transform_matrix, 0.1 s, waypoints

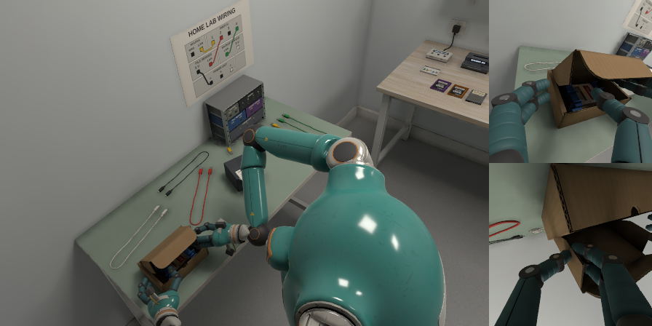R 489 -90 88, 96 8 -26, -2 98 22, 0, tips 0 -6 145, 12 10 147, -12 9 147. L 523 80 89, 63 -73 -27, -70 -68 21, 62, tips 0 40 145, 12 -39 146, -12 -39 146. Base. Camera 12 481 1077, 30 -65 -70, -94 -32 -9
right matrix: -0.268 -0.024 0.963 0.489 0.206 0.975 0.082 -0.090 -0.941 0.220 -0.257 0.088; gripper: 0.000; thumb: 0.000 -0.006 0.145; index: 0.012 0.010 0.147; middle: -0.012 0.009 0.147
left matrix: 0.335 -0.703 0.628 0.523 -0.059 -0.681 -0.730 0.080 0.941 0.207 -0.269 0.089; gripper: 0.062; thumb: 0.000 0.040 0.145; index: 0.012 -0.039 0.146; middle: -0.012 -0.039 0.146
base: 0.000 0.000 0.000

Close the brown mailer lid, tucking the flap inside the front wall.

right matrix: -0.272 -0.027 0.962 0.489 0.201 0.976 0.085 -0.089 -0.941 0.217 -0.260 0.087; thumb: 0.000 0.000 0.143; index: 0.012 0.001 0.142; middle: -0.012 -0.004 0.140
left matrix: 0.330 -0.696 0.638 0.519 -0.052 -0.689 -0.723 0.108 0.943 0.205 -0.263 0.101; gripper: 0.063; index: 0.012 -0.040 0.146
